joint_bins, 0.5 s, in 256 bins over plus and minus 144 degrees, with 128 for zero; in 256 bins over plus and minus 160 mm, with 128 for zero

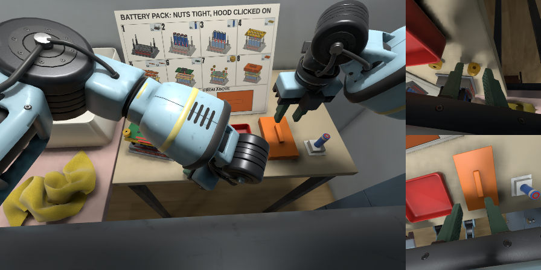R joints 89 45 -56 115 -103 110 61, 461 -226 926, 1 0 -100, 1 -100 0, 36. L joints 119 -8 -117 102 -101 98 -10, 386 15 822, 31 49 -82, -85 53 0, 32. Torso joints 404. Base. Head -3 58. Camera 184 -4 1295, 53 -3 -84, -5 -100 0

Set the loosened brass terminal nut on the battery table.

128 128 128 128 128 128 128 84 127 128 127 128 128 128 128 74 128 128 128 128 128 128
